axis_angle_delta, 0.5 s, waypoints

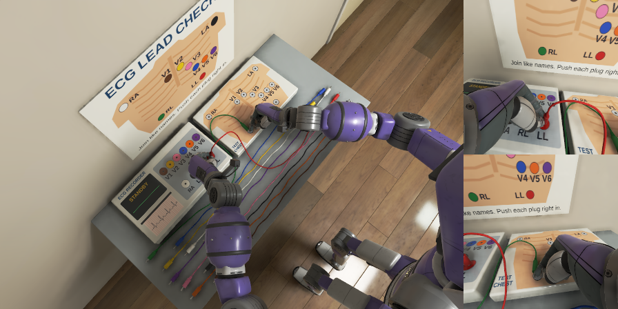R 617 -94 51, 19 52 -83, 93 -38 -3, 0, tips 8 51 120, 18 44 121, 6 45 64, -10 43 57. L 652 78 77, 21 -54 -81, -92 -38 1, 0, tips 9 -41 123, 17 -54 125, 7 -45 63, -10 -43 55. Base. Camera 401 243 1054, 20 -21 -96, -75 -66 -1

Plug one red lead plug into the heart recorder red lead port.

right position: -0.1 0.0 0.0; thumb: 0.5 0.3 -0.2; index: 0.3 -0.3 0.0; middle: 0.0 0.1 -0.4; ring: 0.0 0.2 -0.3
left position: 0.0 -0.1 0.0; rotation: 0.43 0.90 -0.02 0.3; thumb: 0.8 -2.2 -0.9; index: 0.3 2.2 -1.0; middle: 0.0 0.0 -0.1; ring: 0.0 0.2 0.1
base: -0.1 0.0 0.1
